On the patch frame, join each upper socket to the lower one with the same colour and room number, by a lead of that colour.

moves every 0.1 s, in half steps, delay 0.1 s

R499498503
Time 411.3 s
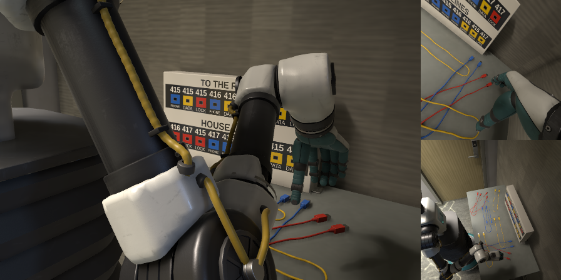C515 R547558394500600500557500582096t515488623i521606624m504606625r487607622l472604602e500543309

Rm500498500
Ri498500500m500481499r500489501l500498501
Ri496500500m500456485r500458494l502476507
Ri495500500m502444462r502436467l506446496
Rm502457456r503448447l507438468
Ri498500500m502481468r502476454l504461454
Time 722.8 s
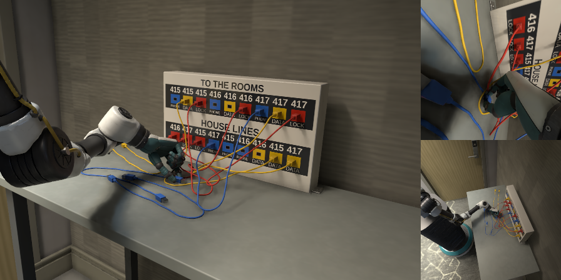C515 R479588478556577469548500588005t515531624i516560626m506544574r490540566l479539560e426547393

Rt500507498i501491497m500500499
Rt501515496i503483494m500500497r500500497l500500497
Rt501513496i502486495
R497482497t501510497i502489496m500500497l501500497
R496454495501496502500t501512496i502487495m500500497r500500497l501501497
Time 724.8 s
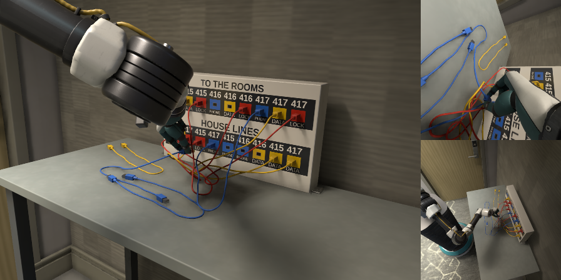C515 R486566474548584527434515574003t515533624i516557626m506545563r490543556l478542551e480510366

R545496517512474506500t502518494i503481493
R542498517515480503500t501512497i502487496
R539498517517484502500t501510497i502489496
R541500518517486499500t501511497
R542502523517490499500i502488496
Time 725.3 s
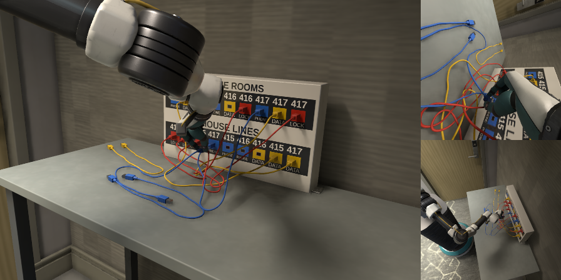C515 R497566480538581545420504560004t515532625i516557626m506545563r490543556l478542551e484501370

R544506532514494499500
R543508540510496500500
R532508539
R514506530
R504504517
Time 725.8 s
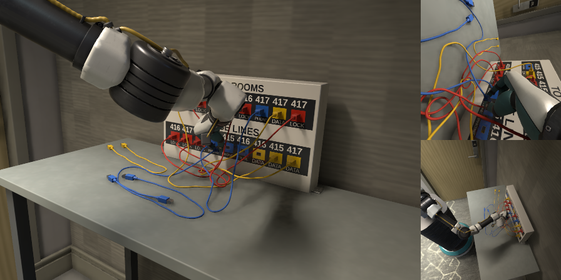C515 R507568489536576554418499557004t515532624i516557626m506545563r490543556l478542551e478511379

R500502510499500498500
hold
hold
hold
hold
hold
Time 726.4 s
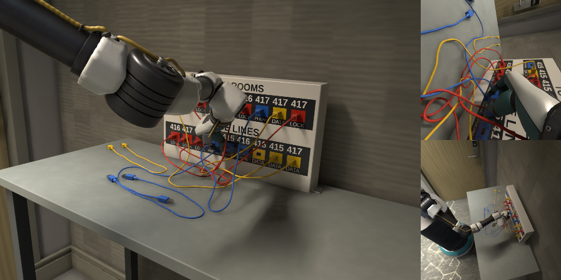C515 R508569491537576553418500557004t515532624i516557626m506545563r490543556l478542551e475514384

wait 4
R502496499
R504498499
R506498501
R504498502
R507498502
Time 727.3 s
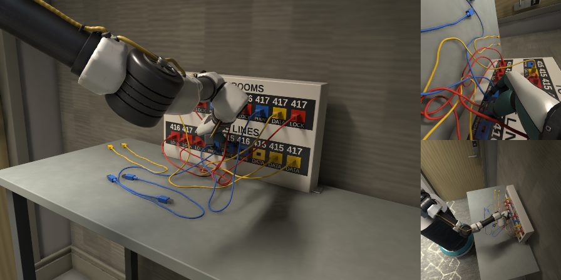C515 R509569491537576553418500557004t514533624i516557626m506545563r490543556l478542551e475514385

R506498501
R504498502
R503498503t502511497i502486495
R503498503t502513496i502484494
R503498503t502515495i503482493
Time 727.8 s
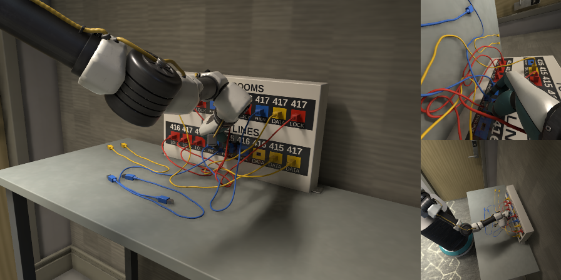C515 R511570492537576553418500557003t514533624i516558626m506545563r490543556l478542551e474515387

R503496503t503517495i504481493
R502494506498500501500t503519494i504479492
R502496506t503521493i504477490
R501498504498502501500
hold
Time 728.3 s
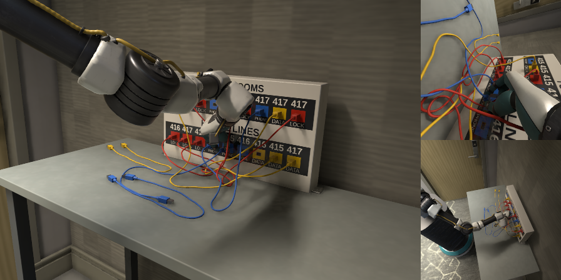C515 R511570493536577552418500557001t513535624i519557627m506545563r490543556l478542551e473515390

hold
R501496504
hold
hold
hold
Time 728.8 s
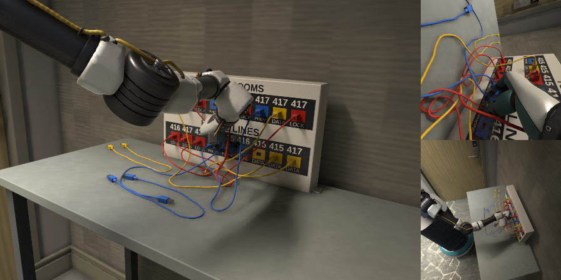C515 R511570492536577552418500557002t513534624i516557626m506545563r490543556l478542551e473515389

R499496498503500497500
R495496494503498497500
R494498492
R491496492
Rt504518494i504480492
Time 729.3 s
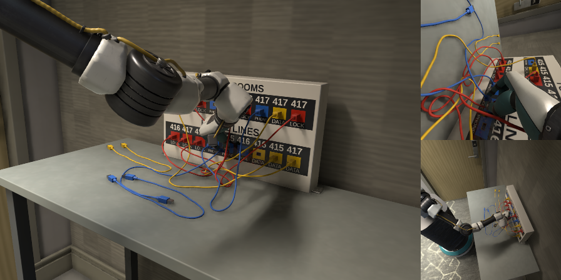C515 R510570492536576553417500556002t512534624i516557626m506545563r490543556l478542551e474515387

R496496495t504512497i503485495
R497496497t503510497i501487496
hold
hold
hold
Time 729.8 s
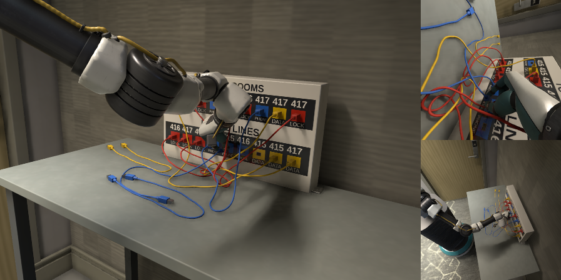C515 R510570491536576553418500557003t512533624i516558627m506545563r490543556l478542551e475514386

hold
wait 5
R497496497503500503500
R498496494506500508500
R499498493508500509500
R499498493506500511500
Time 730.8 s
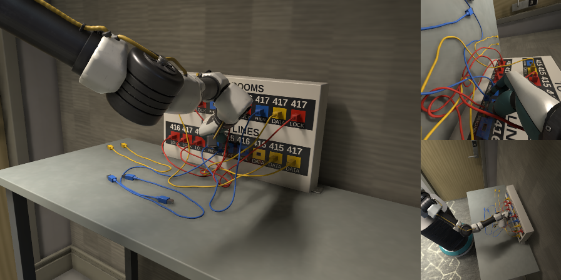C515 R510570491534576555418497557003t513533624i516558627m506545563r490543556l478542551e475514385

R499498493505502509500t503512497i502485495
R498496494505502506500t504514496i503483494
R498498494504500505500t504516495i503481493
R499496496503500503500t505517495i504479492
Rt504519494i504477491
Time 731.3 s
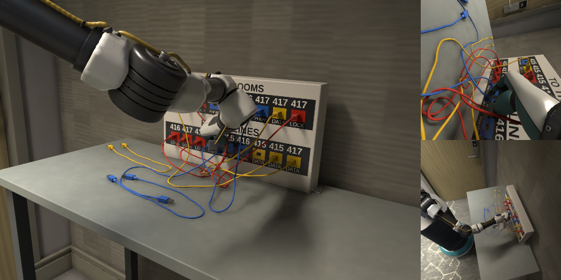C515 R510570490530576558418488557002t512534624i516558627m506545563r490543556l478542551e476512384

R499498498501500502500t505521493i504475490
hold
Rt505514496i500481493
R496496498t505513497i501483494
Rt506515496i503480493
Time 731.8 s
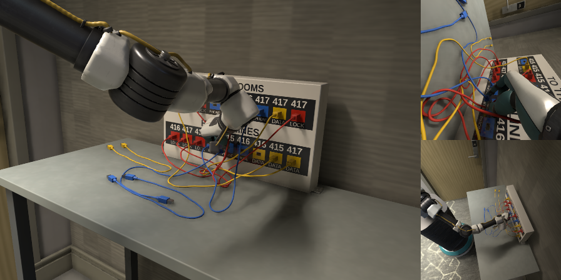C515 R510570490529575559419487556002t511535624i516558627m506545563r490543556l478542551e476512384

Rt506518495i504478492
Rt506520493i504476490
Rt506522492i502474489
Rt505516495i500480492
Rt505511497i502485495
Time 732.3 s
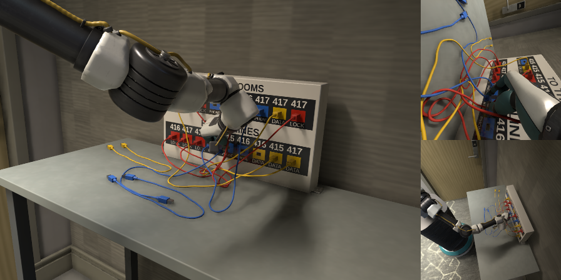C515 R510570489529576559419487556001t511535624i516558627m506545563r490543556l478542551e476512384

Rt505513496i503483494
Rt506515495i503481493
Rt505518495i503479492
Rt505520494i503477491
Rt506521493i503475490
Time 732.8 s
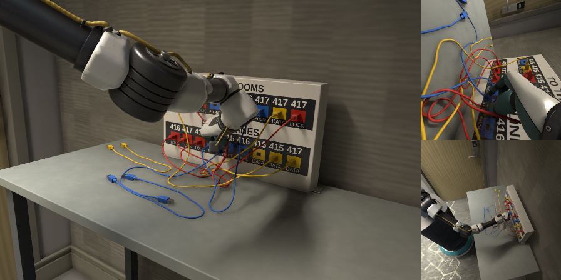C515 R510570489529576559419487556002t511534624i517558627m506545563r490543556l478542551e476512384

R502498499501500504500t506522492i503474489
R504498502505500509500t506516495i502480492
R507498502508500509500t505514496i502481494
R507498502508500509500t506516495i502479492
R504498502505500506500t506518494i500477491
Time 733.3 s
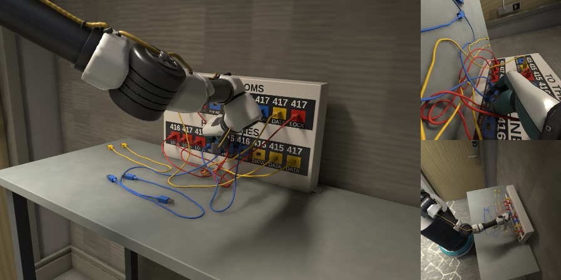C515 R511570490525575561419481556001t510535624i519558627m506545563r490543556l478542551e476512387

R501498502t507520493i503474490
R501498502t507521493i499474489
R503496503t508521493
R501496504
R505496506501500502500i503473489
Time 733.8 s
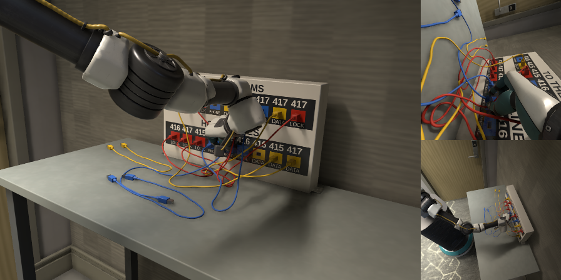C515 R512570491523574563420478555000t507536624i518557627m506545563r490543556l478542551e475512390

R505496506
hold
R502496506502502499500
hold
hold
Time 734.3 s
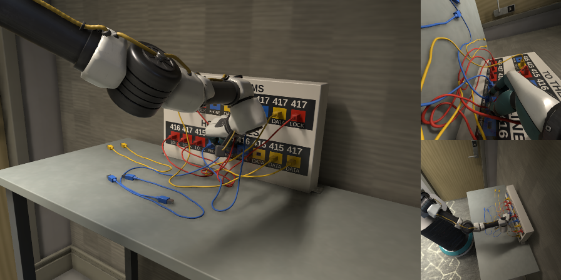C515 R512570491521574563420477555000t507536624i517557627m506545563r490543556l478542551e474512392

R505494506
R503494503
R499494498500502497500
R495496494
R495496494499502498500
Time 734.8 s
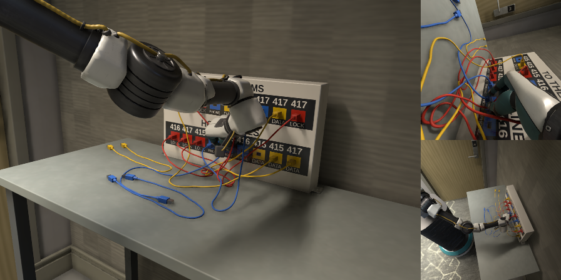C515 R512570491522574563420477555000t507536624i517557627m506545563r490543556l478542551e474512391

R493496495
hold
R495496497
hold
R497496497
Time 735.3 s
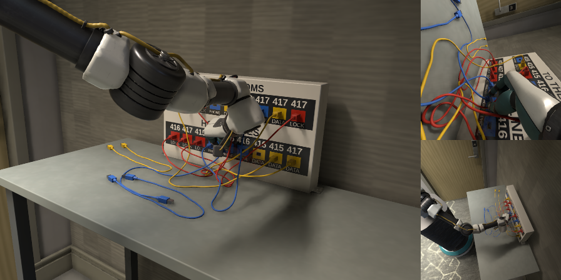C515 R511570490523574563420478556000t507535624i517556627m506545563r490543556l478542551e475512388

hold
hold
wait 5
R493496488
R484496477499498498500t510519494i503477491
R478492466492494496500t510517495i503480492
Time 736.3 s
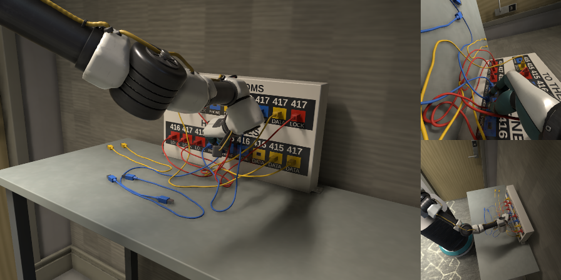C515 R511570489523574563420478556000t506535624i517556627m506545563r490543556l478542551e476512386

R473488460485490497500t509515496i502481493
R472486459481486495500t509513497i500483494
R470486457479486494500t508511498i498487496
R470486460479486494500t508510498i501487496
R469486458478486495500t506509498i500490497m500499502r500499501l500499502
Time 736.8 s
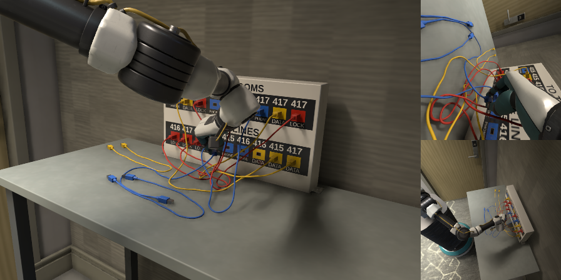C515 R504568478521582554414490550003t510533625i518556627m506545563r490543556l478542551e482504376

R470488460478486495500m500499503r500499503
R474488462481488495500m500499504r500499503l501499503
R483490475487492497500r500499503l501499502
R490494488494496499500
R495496497
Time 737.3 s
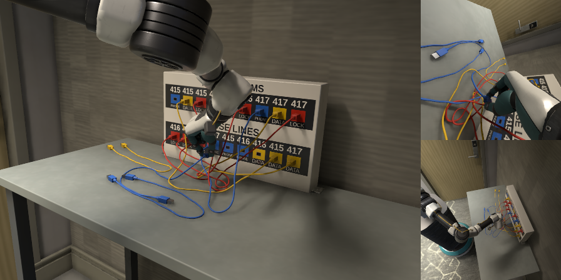C515 R499567470520588543409500542004t512531626i517555627m506544567r490542559l479540554e486493373

hold
hold
hold
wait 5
R506496511504508499500t503512497i501490497m500500501l500500501
R516496523507516499500t503514496i501488496m500501500l500501500
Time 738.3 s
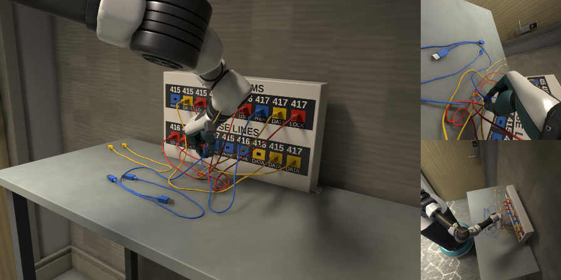C515 R499567470519588543409500542004t512531626i517555627m506544567r490541560l479540554e486493373

R522496531510522500500m500500499r500501499l500501499
R524494532510522500500t503515496m500500498r500501498
R524494532512522498500t503517496m500500498
R521496532512522498500t503517496l500500499
R521496532512522498500
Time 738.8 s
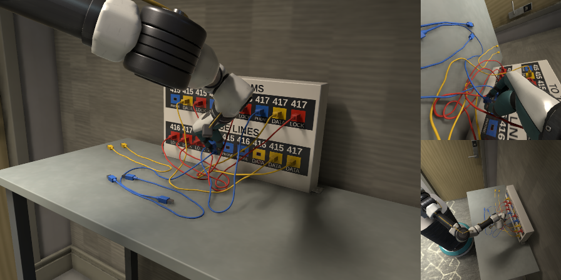C515 R506566478528584546418496558004t511529626i516553626m506544565r490542558l478541553e484499374

R521496532510520500500t505516497m500500499r499500499
R517500537507514499500
R510506541
R499510534
R491508520i502490497
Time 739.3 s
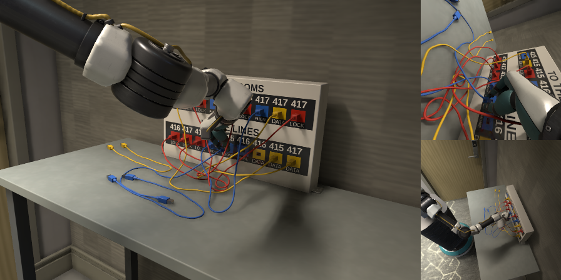C515 R510568488533582547426492567005t512529626i516553626m506544564r489542558l478541553e479510380

R490502510
R493498503
Rt503517496
R496498498
hold
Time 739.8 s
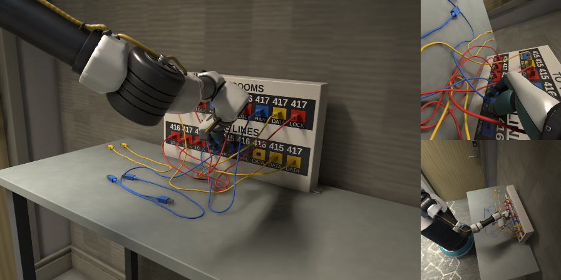C515 R509569490534582547426492567004t512530626i517554626m506544564r489542558l478541553e476514384

hold
hold
hold
hold
R496494498
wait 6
Rt505516496i501488496
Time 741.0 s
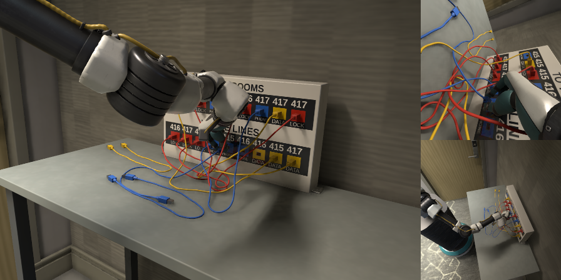C515 R509569490534582547426492567004t512530626i517554626m506544564r489542558l478541553e476514383

hold
hold
hold
hold
hold
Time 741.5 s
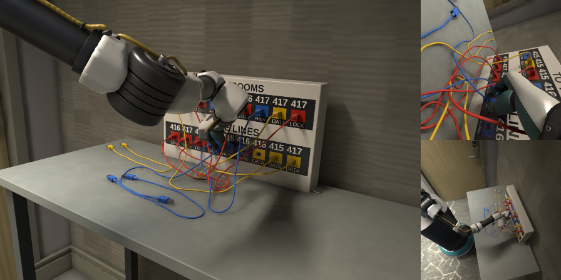C515 R509569490534582547426492567004t513530626i516554626m506544564r489542558l478541553e476514383

Rt503515496
R497496500499500498500
R498496507496500495500
R498496510495500494500
R498496510
R499496506
R501496504t503517496r500501499l501500499
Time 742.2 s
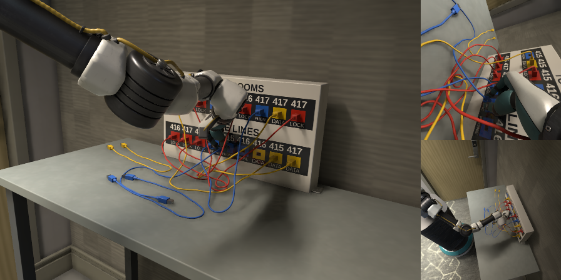C515 R509569492536582545426496567004t513530626i516554626m506544564r489542558l478541553e474515386

R503496503
R503496503500498497500
R501496504
R498496501
R497496500499500498500
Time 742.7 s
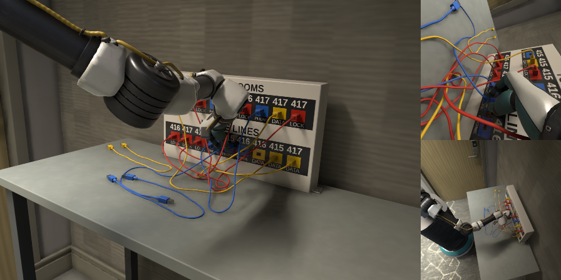C515 R511569493536581546425496566004t513530626i516555626m506544564r490543557l479541552e473516389

hold
hold
R501496502500498497500
R507496505499498496500
R509496508499498496500
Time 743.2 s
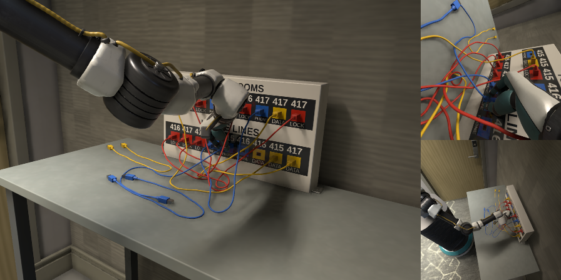C515 R511569493537581545425498566004t513530626i516555626m506544564r490543557l479541552e473516389

R508496509t503518495i503485495m500501499
R506496508t503520494i503484494r500500499
Rt502522493i503482493l500501499
Rt501523493i502480492m500500499
Rt502524492i502478491
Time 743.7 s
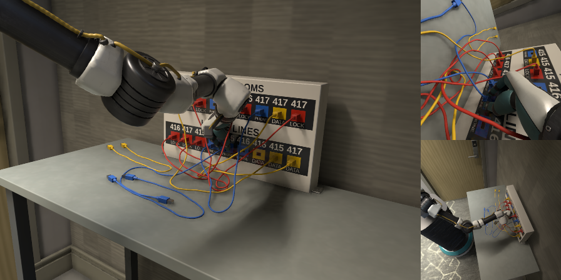C515 R512569494538581545424499565004t514531626i518555627m506545564r490543556l478541551e471516393

Ri500477490
R501496502t501512497i501488496
R501496502t501500500i502499500m500500501
R499498496t500498500i501502500
R493498488t500496500i501504500
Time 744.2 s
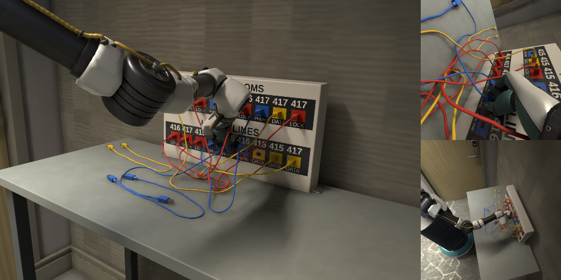C515 R512569495538581545424499565004t515531626i519556627m506545563r490543556l478542551e471516393

R489500480t500492499i499515500m500499503r500499502l500499501
R487500474t500494498i497513497m500499505r500497503l501497503
R488498479t500500499i496509497m500499507r500498506l500499504
R490496488t500504499i497500498m500499507r500499504l500499503
Ri498497500l501499506
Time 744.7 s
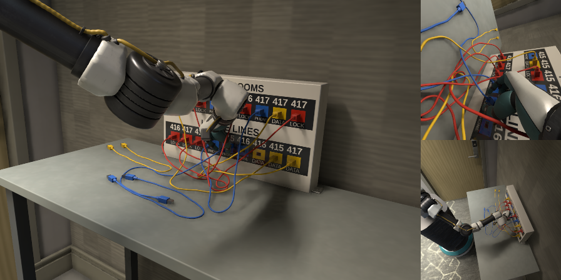C515 R511570491538581545424499565017t515524625i517568625m506544568r490540559l478540553e474515386

Rt500503500m500500502r500500502
Rm500500502r500500502
Rr500500502
Ri500499500r500500502
Rt500505500i500496500r500500503
Rr500500502
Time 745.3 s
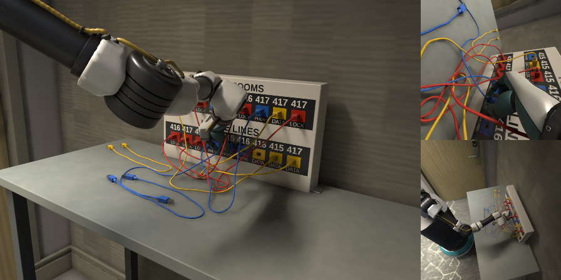C515 R510570490538581545424499565010t515529625i515565625m507543574r490540564l479539559e474515385

Rt500506500i500496500
Rt500505500i501495500
Rt500505500
Rt500505500i501495500
Rt500505500i500495500
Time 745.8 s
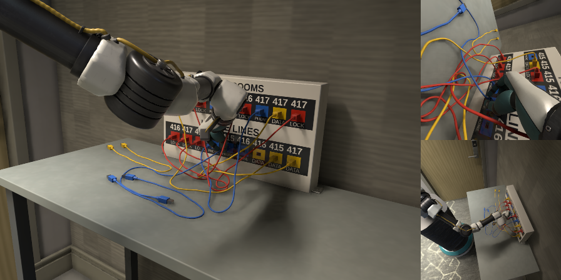C515 R510570490538581545424499565000t515536625i516559625m507543574r490540566l479539559e474515385

Rt500501499i500495500
Rt500506498i500496498
Rt501513495i502489495m500500497r500500498l500501498
Rt502521492i503483492r500500497l501500497
Rt503522492i504480492m500500497
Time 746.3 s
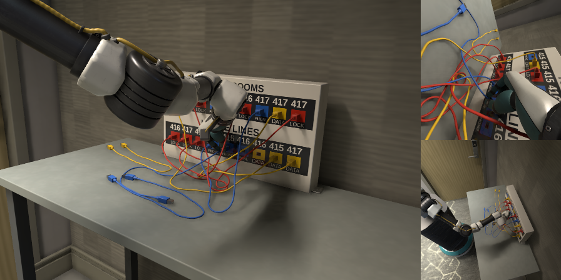C515 R510570490538581545424499565000t515538624i516556625m507543574r490540565l479539559e474515385

Rt502521492m500500497r500500497l501500497
R500496503m500500497r500500497
R503496507m500500497l500500498
R506496511m500500497r500500497l500500498
R510496515
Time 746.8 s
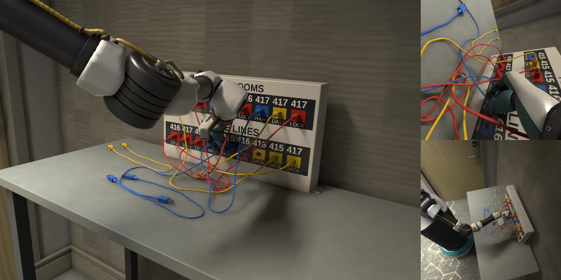C515 R510570491538581545424499565000t515540624i516555625m507543569r490540561l479539555e474515386

R512496518m500500497r500501497l500501498
R511496520
R511496520m500500497l500501498
R513498523
R515498521m500501498r500501499l500501499
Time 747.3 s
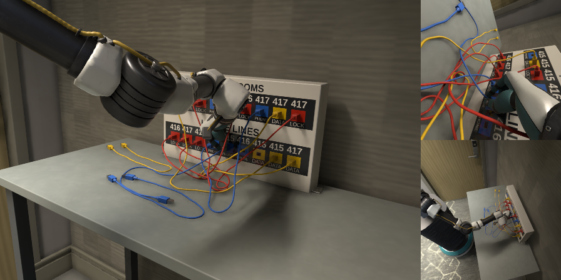C515 R511569492537581545424499565000t517539625i517554625m507544565r490541558l479540552e472516391

R515498521
hold
Rm500501499r499501499l500501499
hold
R514498517
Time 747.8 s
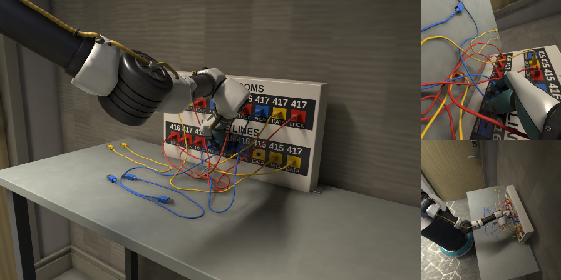C515 R511569492537582544424499564000t517538625i518553625m507545563r490542556l478542551e471516393

R513498510
R509498505
R503498500
R497498500
R496498498
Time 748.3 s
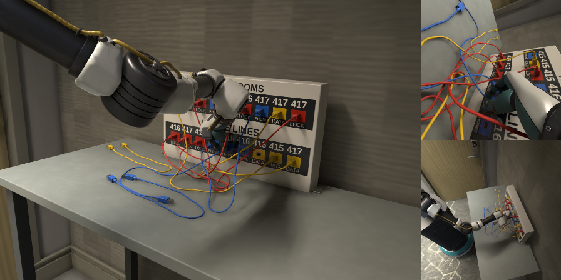C515 R511569492537581545424499565000t516539625i517554625m507545562r490542556l478542550e473516390

R496498498
Rt502520492i503483493r500501500
Rt501514495i502489495m500500501l501500501
Rt500510497i500493497m500499503r500500502l501499502
Rt500511497i499491497m500499504r500499503l501499503
Rr500499502l500500501
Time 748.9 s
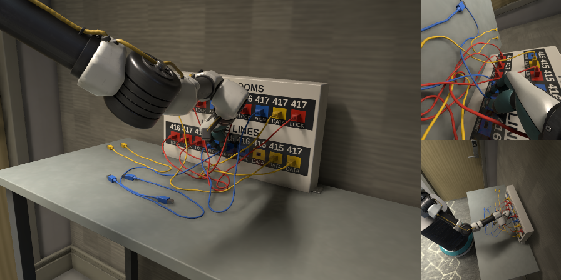C515 R511570491538581545424499565000t515539625i517555625m507545563r490543556l478542551e474515387

R497492500t501506498i501495498m500499503r500500502l501499502
R497488500t501495499i500505499m500499505r500500503l501499504
R496480498t500488500i499512500m500500505r500500504l500499503
R493476495t500486500i498513500m499501504r500500504l501498503
R493478495t500490500i499509501m500500502r500500502l500498503
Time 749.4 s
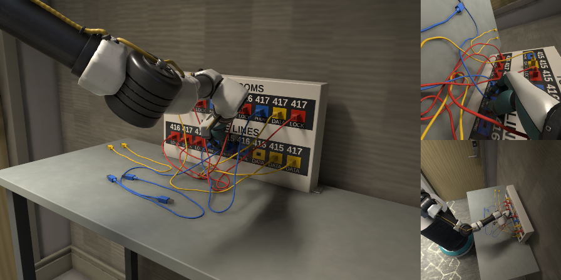C515 R511568491538581545424499565001t515535624i516559625m507543570r490542561l479540556e474515386

R493482495m500500502r500500502
Rm500500502l500500502
hold
Rm500500501r500499501
hold
Rr500499501
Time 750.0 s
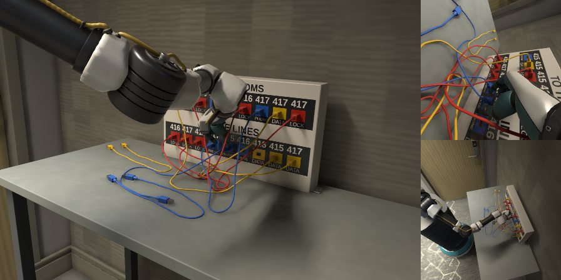C515 R510565491538581545424499565015t515525624i515568626m506544574r490541565l479539559e476513384

R491494489r500499501
R481492474
R472490456
R464488447502500499500
R459490446500500500500
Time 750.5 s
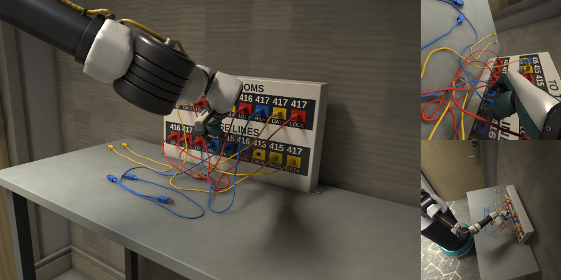C515 R506564485538581545424500565016t515525624i515568626m507544574r490540566l479539559e480508377

R451496449492500499500
R446504456484500500500
R443510464480502498500
R445514470482506497500
R447514473483510495500
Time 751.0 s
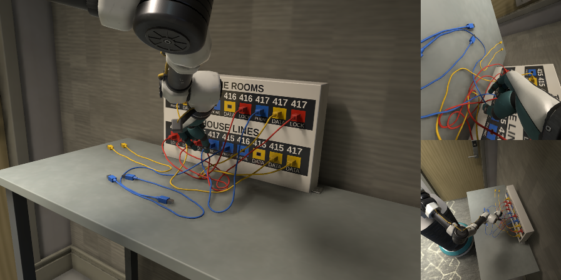C515 R494566474540584537425507565016t515525624i515568626m507544574r490540566l479539559e488486370

R452514472487514493500
R457512473491520492500
R460512470495528491500
R465512469498536491500
R468512467502544490500
